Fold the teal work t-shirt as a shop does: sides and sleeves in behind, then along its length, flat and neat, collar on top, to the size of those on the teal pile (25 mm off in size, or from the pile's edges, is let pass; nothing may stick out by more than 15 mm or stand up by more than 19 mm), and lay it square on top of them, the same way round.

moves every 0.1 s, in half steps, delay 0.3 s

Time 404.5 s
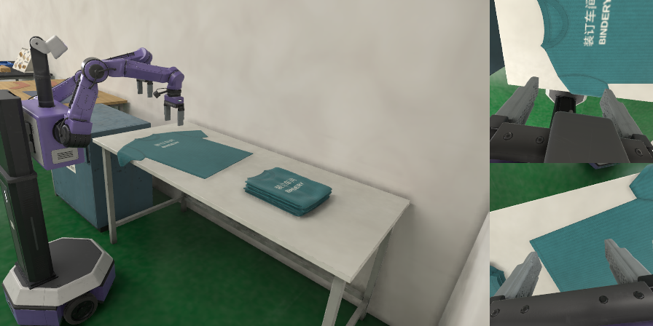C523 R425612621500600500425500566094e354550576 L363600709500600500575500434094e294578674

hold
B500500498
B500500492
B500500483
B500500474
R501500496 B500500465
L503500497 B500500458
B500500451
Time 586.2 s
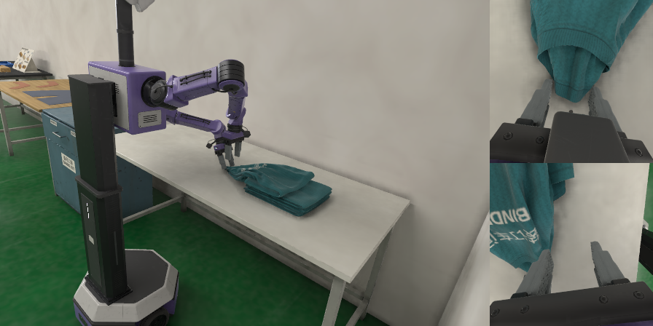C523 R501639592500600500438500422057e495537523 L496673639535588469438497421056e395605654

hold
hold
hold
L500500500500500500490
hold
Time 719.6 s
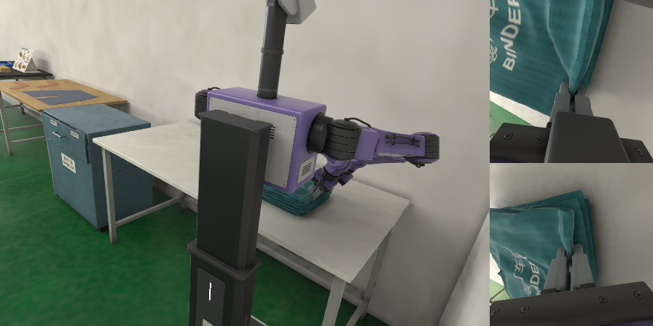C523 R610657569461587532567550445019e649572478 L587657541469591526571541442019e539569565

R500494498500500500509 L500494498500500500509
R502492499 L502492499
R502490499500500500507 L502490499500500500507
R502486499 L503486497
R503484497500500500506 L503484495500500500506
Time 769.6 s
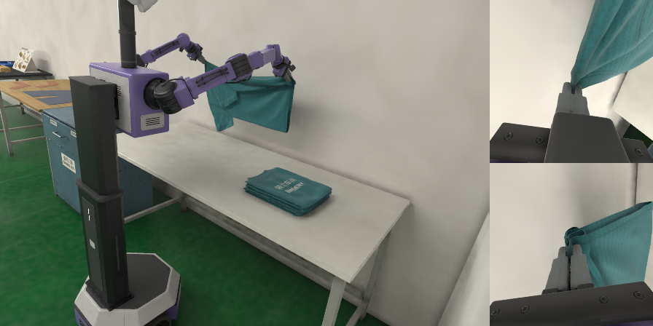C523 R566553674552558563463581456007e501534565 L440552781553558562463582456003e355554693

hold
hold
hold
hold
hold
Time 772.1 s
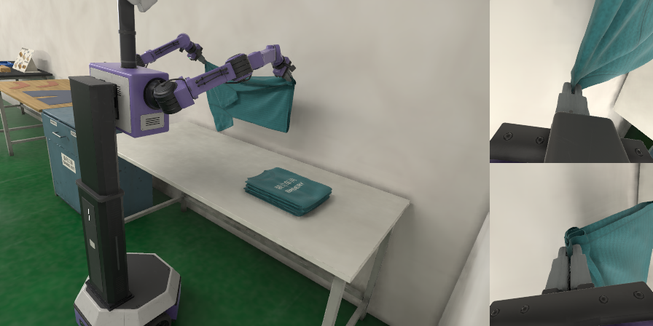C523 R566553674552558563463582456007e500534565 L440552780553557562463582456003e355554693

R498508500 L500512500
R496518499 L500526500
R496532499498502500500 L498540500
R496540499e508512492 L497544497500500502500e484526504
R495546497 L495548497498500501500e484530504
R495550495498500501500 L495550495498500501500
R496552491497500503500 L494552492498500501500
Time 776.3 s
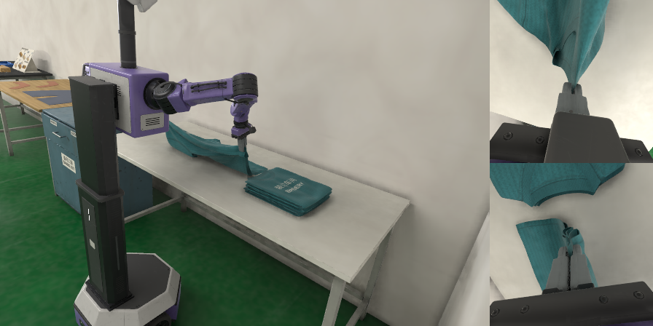C523 R511640612512598514436519425007e508547529 L384640718512598515437519425003e301570679

R460556453486500513500e505520505 L460556455484500513500
R462554455484500513500e506520510 L462554455484500513500
R463552458484500513500 L461552457484500513500
R463550460484500513500 L463550460486500513500
R465548460487500511500 L464548462486500513500
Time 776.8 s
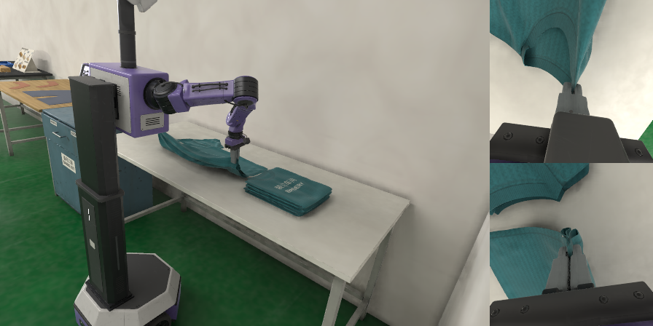C523 R502652602503600504435506424007e509551531 L376652708503600504436505424003e299571678

R467544461487500511500 L466546463487500511500
R469540461487500511500 L469542461487500511500
R468538463487500511500 L469538461487500511500
R470532465487500511500 L470532464487500509500
R470528465489500510500 L470528465487500509500
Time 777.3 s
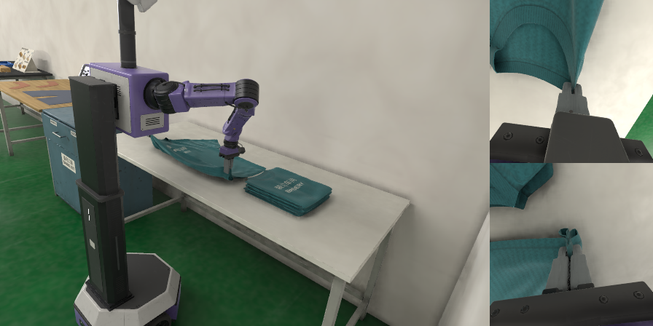C523 R495662594495600494435492424007e510554534 L369662700495600494436492424003e299572678

R471524466490500508500e501514502 L471524468487500509500
R471522466490500508500 L471522468489500510500
R475518469490500508500 L472518470492500508500
R476514473492500508500 L476514473492500506500
R484510482 L484510482495500505500
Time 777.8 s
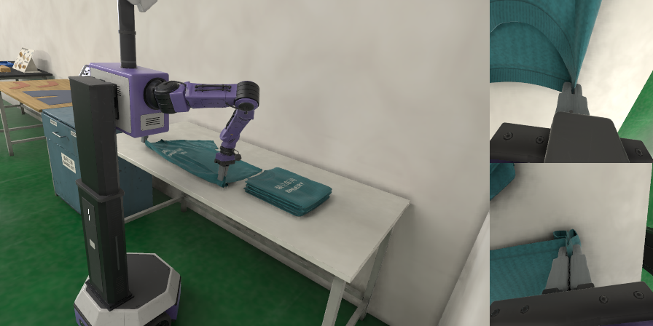C523 R489669587488598486436482425007e511556536 L363669693488598486437481425003e299574678

R490506489
L497502495
hold
hold
hold
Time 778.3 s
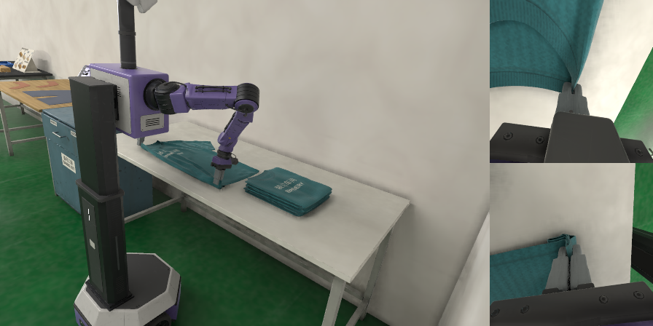C523 R485671582484597482437476426007e511557536 L359671689484597482437476426003e299574678

R500500500500500500508 L500498500500500500514
R500498500500500500519 L500496500500500500520
R500494500 L500494500
R500490500 L500490500
R501480502 L501480502
R503470503498500500505 L503468505500500500503
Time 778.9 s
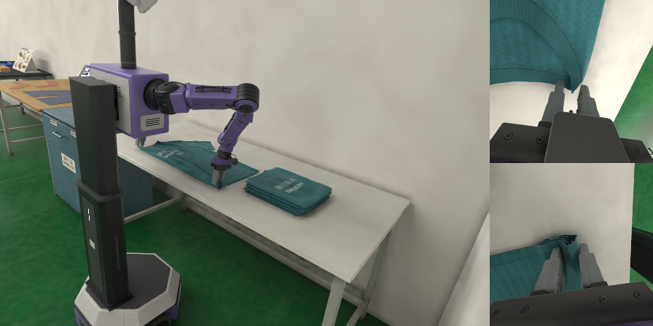C523 R485671582484597482437476426026e511557536 L359671689484597482437476426023e299574677

R506458508 L506458508
R510454511500500500503e496482483 L510454511500500500504
R515454516e496486483 L515454516
R519460521500500500506e498488491 L519460521500500500505
R528468530503500497500 L530466528502500499500e511506507
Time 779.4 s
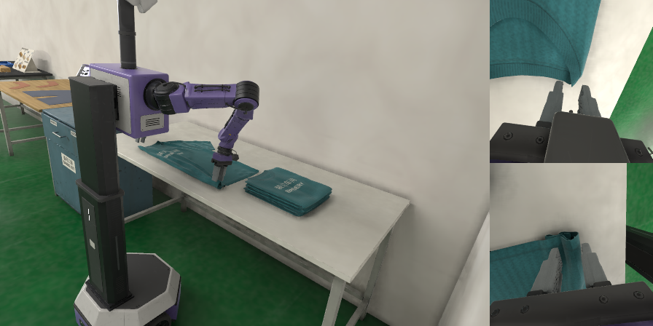C523 R486665583485597482437476426034e510554534 L360665690485597482437476426030e297572677

R535472540505500495506 L543472534505500495506
R544476552510500492500 L558478541510500492500
R552480563513500489505 L568480548513500489506
R557484568516500487500 L576484552516502487500
R560490571516500487503 L577490553516502487503
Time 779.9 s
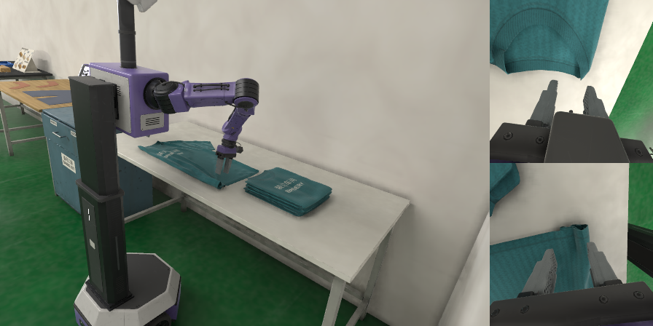C523 R492657590487598485437480425046e510552533 L366658696487598484437479425041e300572679

R559496569513500489500 L576496550513502489500
R556502564511500490503e503508538 L571502547511500490503
R551508560510500492500 L567508546508500492500
R548514555508500494500 L563514543508500492500e548524520
R544518552508500494500 L558518539508500494500e549526519
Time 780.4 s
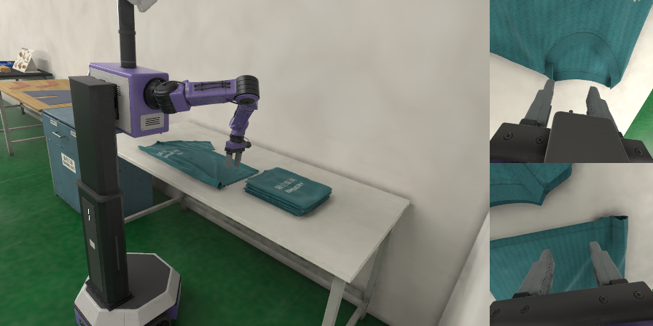C523 R504656604495600494435492424057e510550540 L382656706494600494435492424053e309576684

R541520550 L555522537507500496503e544530513
R536524544505500495500 L547524533505500495500e544522513
R533524539505500497503 L544524530e541520510
R530524535505500497500 L537524524503500497500
R526520529 L532520520
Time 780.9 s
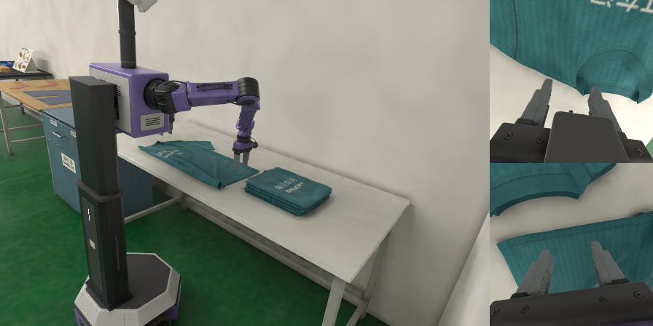C523 R513659615498600498435497424057e510554549 L394659714498600498435498424056e319581688

R516514518 L521514514502500499500
hold
R501502502500500498500
L500500500
hold
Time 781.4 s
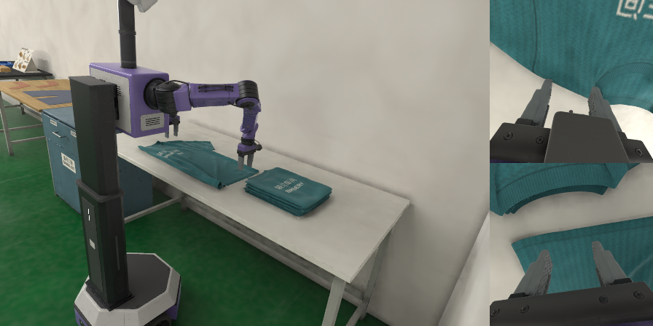C523 R518663620499600500435499424060e510557554 L400663718500600499435499424056e325583689

hold
R502508500 L500508500
R502518500 L500518498
R500528500 L503528497
R500536500 L503536497
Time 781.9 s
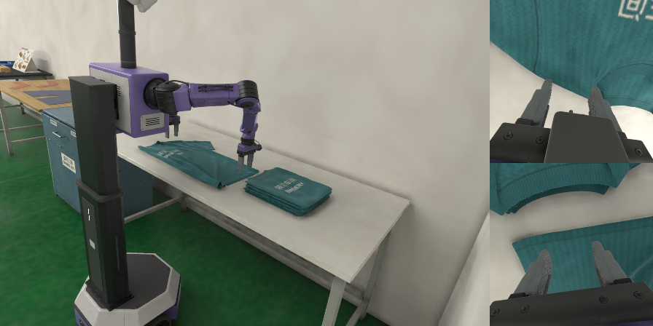C523 R518663620500600500435500424060e510557554 L400663718500600500435500424056e325583689

R500540500 L503540497
R500540502 L503540497
R500536502 L502536499
R500530502 L503530497
R498520500
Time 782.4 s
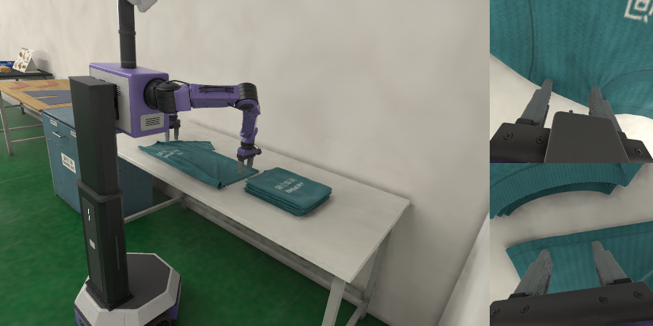C523 R518671620500600500435500424060e510561557 L401671718500600500435500424056e328586689

L500510498
hold
R500500500500500500497
R500500500500500500496
hold
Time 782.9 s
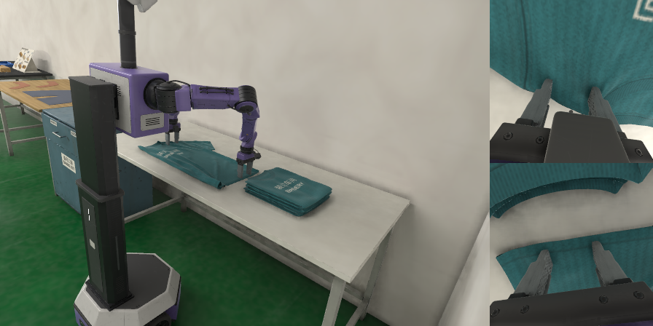C523 R518675620500600500435500424060e509563559 L401675717500600500435500424056e329587689

R500500500500500500503
hold
hold
hold
hold
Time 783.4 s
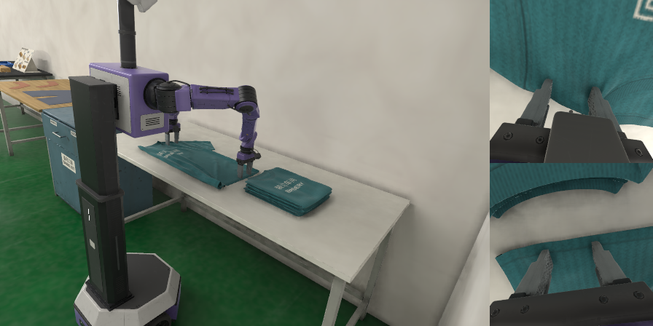C523 R518675620500600500435500424059e509563559 L401675717500600500435500424056e329587689

R500502500 L500504500
R500504500 L500508500
R500506500 L500510500
R500506500500500500490 L500512500500500500490
R500508500500500500490 L500514500500500500490
R500508500500500500490 L500516500500500500504
R500506500500500500504 L500514500
R502506500500500500496 L498512500500500500490
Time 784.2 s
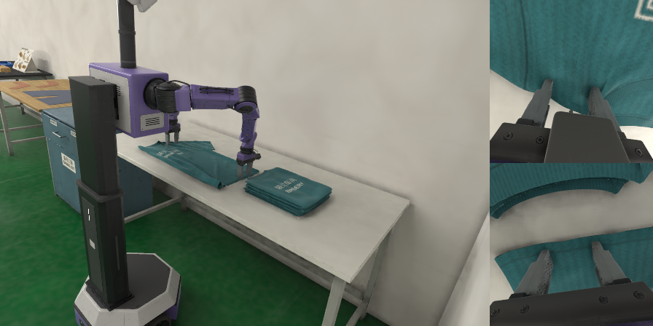C523 R517675620500600500435500424049e509563560 L401675717500600500435500424046e329588689

L498510500500500500490
L498510500500500500504
hold
R502506500500500500490 L500510502500500502490
R500506500500500500490 L500510502500500502490
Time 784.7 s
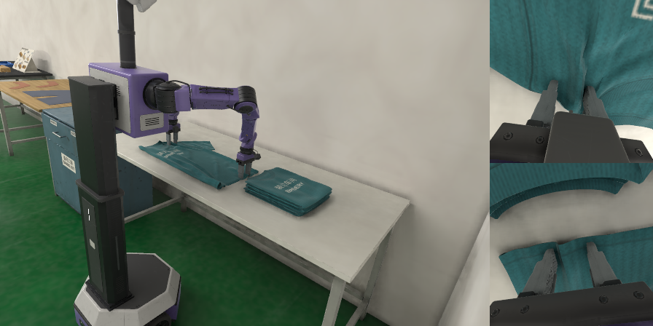C523 R517675620500600500435500424045e509563559 L401675717501600500435501424044e329588689

R500504500500500500504 L500510502500500500503
hold
R502506500
hold
R502506500498500500490 L498508500500498502490
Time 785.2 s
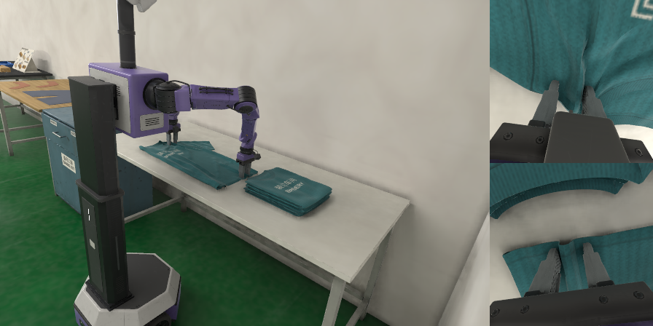C523 R517675620500600501435500424039e509563559 L401675717500600500435500424037e329587689

R500506500498500500490 L498508500500498502490
L500510502
R500506500500500500503 L500510502500500500504
R502506500500500500495 L500510502500500500496
R501506502500500500490
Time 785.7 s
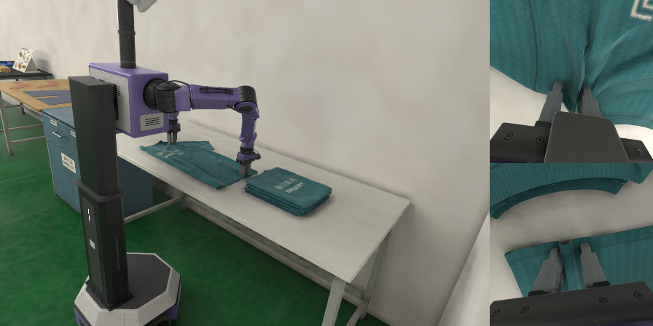C523 R517675620500600500435500424030e509563560 L401675717500600500435500424028e329587689

hold
R500504502500500502504
R500506500500500502496 L500508500500500500492
hold
L498510501
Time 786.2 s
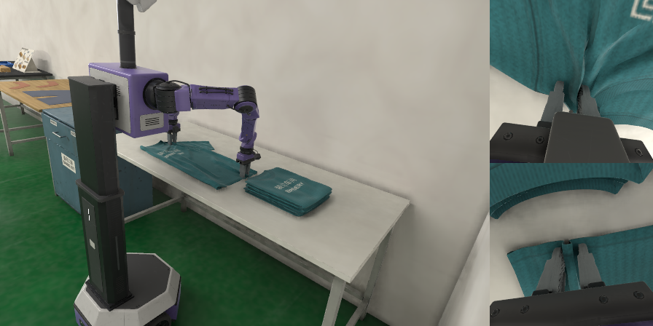C523 R517675620500600500435500424026e509563560 L401675717500600500435500424024e329587689

hold
R502506500500500500490 L498510501500500502494
R502506500500500500490
R502506500500500500504
hold
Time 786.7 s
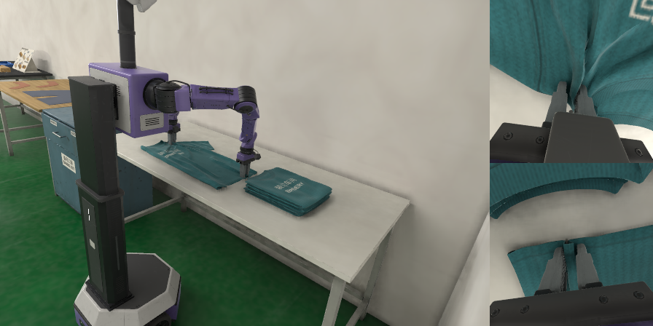C523 R517675620500600500435500424010e509563559 L401675717501600500435501424012e329587689

R500506500498500500493 L500510502500500500495
R500506500498500500493
R500506500498500500504 L500510500500500500504
hold
R501502502500500500500 L501502502
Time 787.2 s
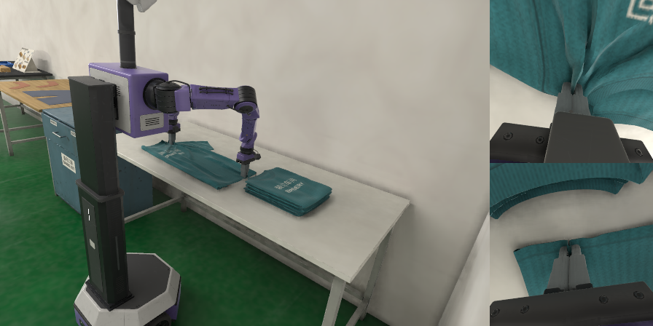C523 R517675620500600500435500424005e509563560 L401675717500600500435501424005e329587689

hold
hold
hold
hold
R500502500500500500495 L500502500500500500495
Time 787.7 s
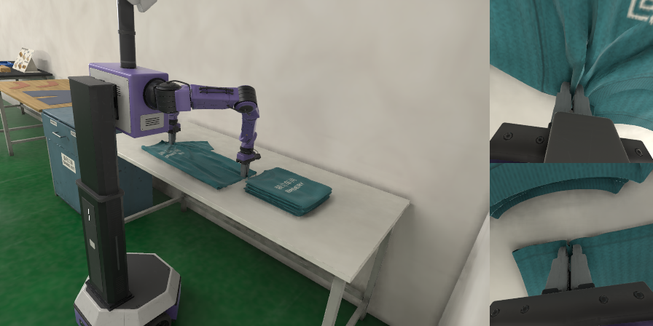C523 R518675621500600500435500424008e509563560 L401675717500600500435500424008e329587689

hold
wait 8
R500492500 L500492500
R500480500502500499500 L498482500502500499500
R500470498 L498470500503500497500
R500462498503500497500 L499464498503500497500
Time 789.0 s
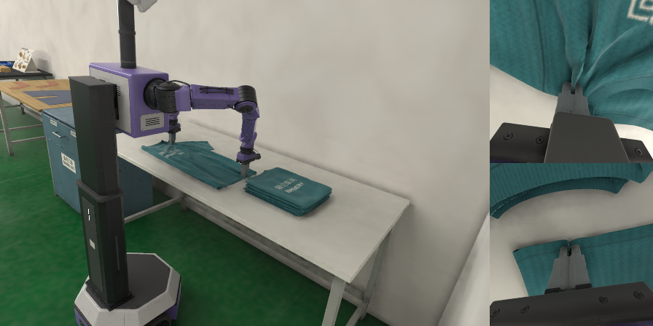C523 R518675620500600500435500424004e509563559 L401675717500600500435500424004e329587689

R499458498503500497500 L499458498503500497500
R500456498505500497500 L498456500505500497500
R500454498505500497500 L500454500505500497500
R500452498505498495500 L500450500505500495500
R500448500505498495500e502474469 L500448498505500495500e476486496
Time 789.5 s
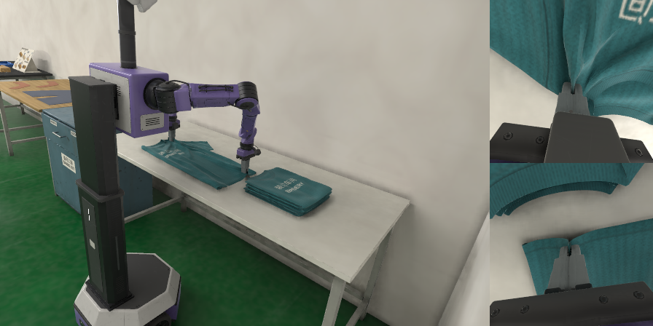C523 R518667620502600502435503424004e510557556 L401668717503600503435504424004e325583689

R502444500505500495500e500474467 L500444500505498495500
R502440500505500495500e499472463 L502442500505498495500
R502438500505500495500e498474467 L501438502505500495500
R504436501508500494500 L504436501507500496500
R504434501508500494500 L501434502508500494500
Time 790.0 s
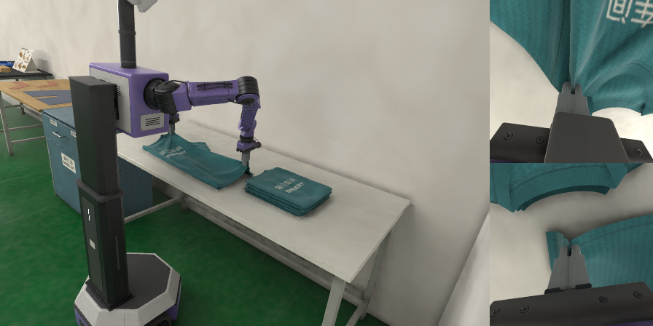C523 R518657620505600507436509424004e510552549 L401657717506600507436509424004e321580689

R505432503508500494500 L504432501508500494500
R503430503508500494500 L503428503508500494500
R505428503508500494500 L505426503508500494500
R507426504508500494500 L505426505508500494500
R507422506508498492500e493482463 L507424506508500492500
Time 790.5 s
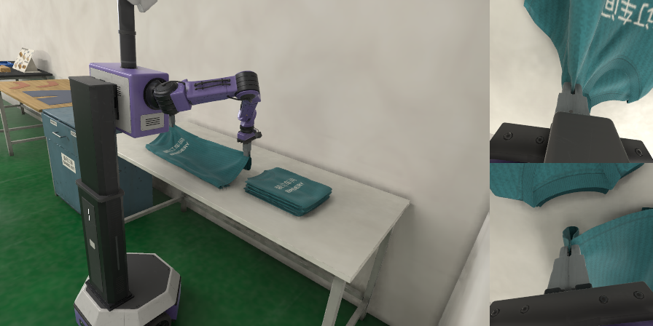C523 R519643621510599512436515424004e509546542 L402643717510599512436516424004e316575688

R507422506508498492500 L507422506510500492500
R507420506510500492500 L507420506510498492500
R509420506510500492500 L507420506510500492500e489488495
R509418506510500492500 L508418508510500492500
R509418506511500490500 L509420506510500492500
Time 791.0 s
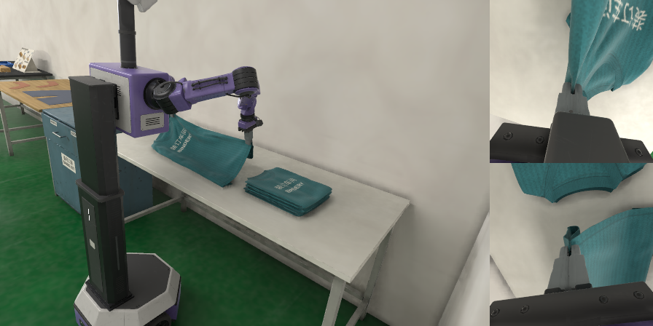C523 R520627622515597518438523425004e507541534 L403627719515597518438524425004e313570687

R510418509511500490500e489490470 L510418509511500490500
R512418509511500490500 L510418509513500491500
R514418512511500490500 L512416511513498491500
R515416514513500489500 L514416512513498491500
R516418517513500489500 L515416514513500489500
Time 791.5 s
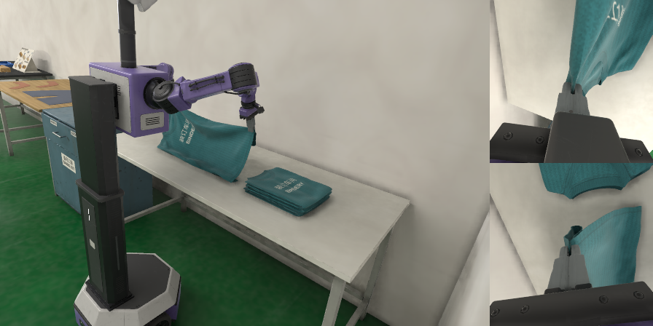C523 R522610623521594525440533427004e505538528 L405610720521594525440533427004e312568687

R518418517513500489500 L516418517513500489500
R520418519513500489500 L518418519513500489500
R519418521513500489500e494490492 L519418521515500489500
R521420522513500489500 L521420522516500487500
R523422522513500489500 L523422522516500487500
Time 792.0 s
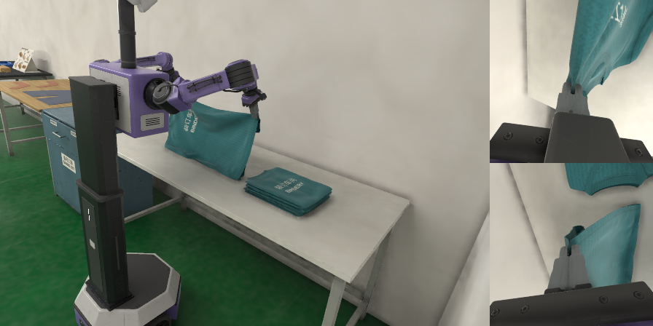C523 R525593626528590534443544431004e503535525 L408593723528590533443543430004e313564687

R525422523516500487500 L523422522514500487500
R525424523516500487500 L523424524513500489500
R523426524516500487500 L523426524513500489500e526492511
R523428524513500489500e496488507 L523428524515500489500
R523432524513500489500 L521434524513498489500
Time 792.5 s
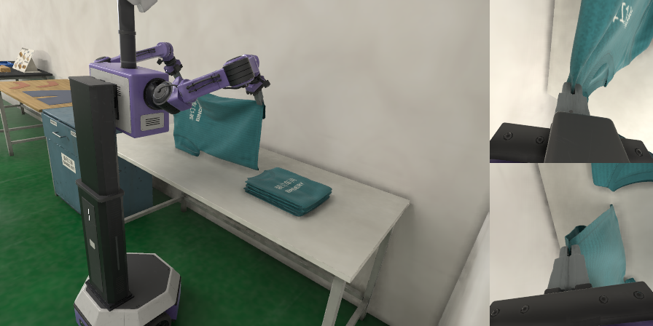C523 R530577631535584542447555435004e501532525 L413577728535584542447554435004e316560689

R523434524513500491500 L521436524513498489500
R523438524513500491500 L523436522513500491500
R521440522511500490500 L523438522513500491500
R523442522511500490500 L523442524513500491500
R523444524511500490500 L523444524513500491500
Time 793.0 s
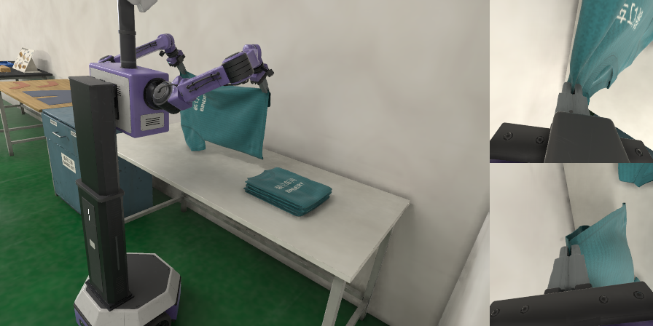C523 R535563636540577549451564441004e500530527 L417563733541577549451564440004e322559690

R523448524511500490500 L523448524511500490500
R523452524510500492500 L523450524510500492500
R523454524510500492500 L521454524510500492500
R523456524510500492500 L521456524510500492500
R521460522508500492500 L521460524510500492500
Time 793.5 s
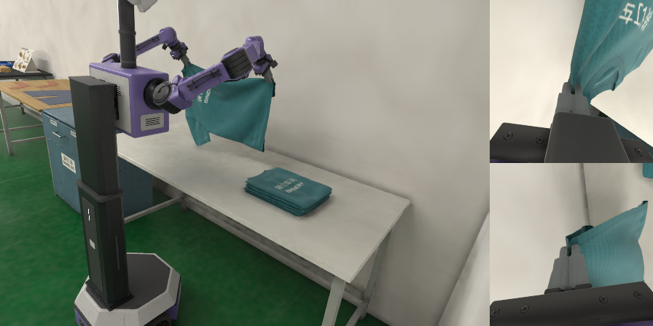C523 R540552641545571555455571445004e499527530 L422552738545571554455571445004e327556692

R521460522508500492500 L521462522508500494500
R520464519508500494500 L519466521508500494500
R517466521508500494500e501500519 L518468519508500494500
R516470518507500496500 L516470518508500494500
R515474516507500496500 L515472516
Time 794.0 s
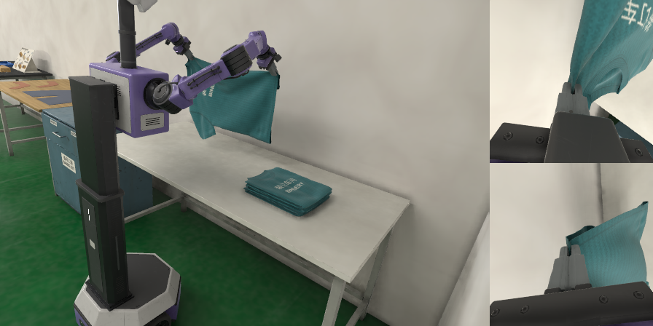C523 R544543646548565558459576449004e499524534 L427544743548565558458576449004e332553692

R510480511 L510480511505498497500
hold
R502496500
L498498500
hold
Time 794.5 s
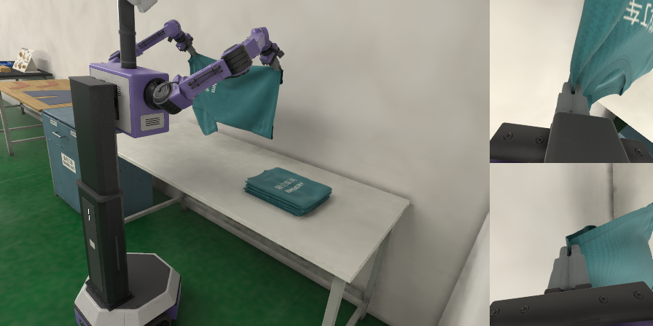C523 R547539649549562561461579452004e499524537 L430539746550562561461579452004e335552693

hold
hold
hold
hold
hold
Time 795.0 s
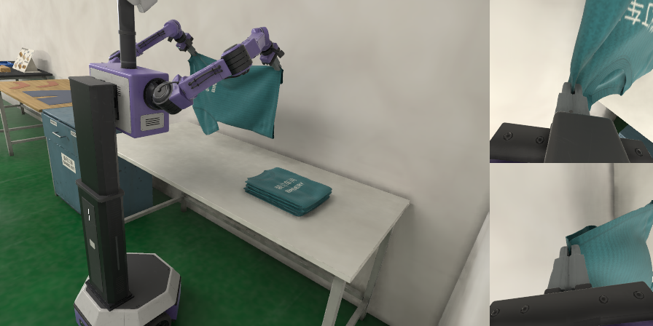C523 R547539649549562561461579452004e499524537 L429539746550562561461579452004e335552693

hold
hold
hold
hold
hold
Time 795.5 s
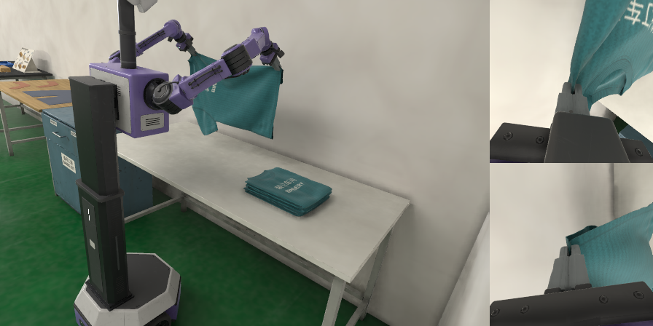C523 R547539649549562561461579452004e499524537 L429539746550562561461579452004e335552693

hold
hold
hold
hold
hold
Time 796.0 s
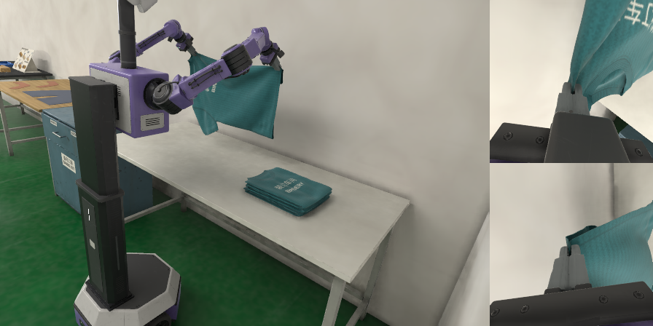C523 R547539649549562561461579452004e499524537 L429539746550562561461579452004e335552693

hold
R499506498498500500500 L499508498500500500500
R497516495498500501500 L497516497498500501500
R495524495 L495524495e495514503
R494528492497500503500 L494526492495500503500
R492530492495500503500 L494530490495500503500
R492530490495500505500 L490532489495500505500
R491532487493500504500 L488532489495500505500
R489532485493500504500 L487532486494500507500
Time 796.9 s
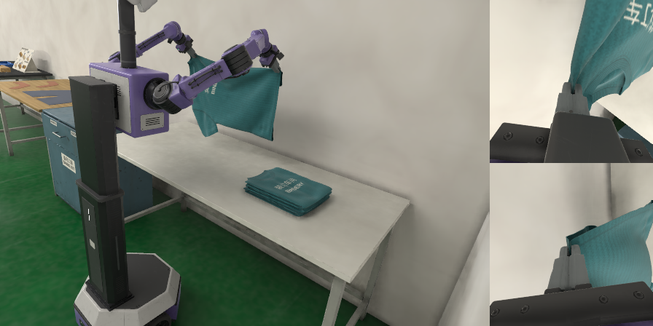C523 R546543648549563560460577451004e499525535 L429543745549563560460577451004e334554693

R486534482492500506500 L487534484492500506500
R485536480492500506500e505512489 L486536482492500506500
R483536477492500508500e503512486 L483536479490500506500
R479536476492500508500e503512486 L480536474492500508500
R478536474490500508500e502508484 L476536471490500508500
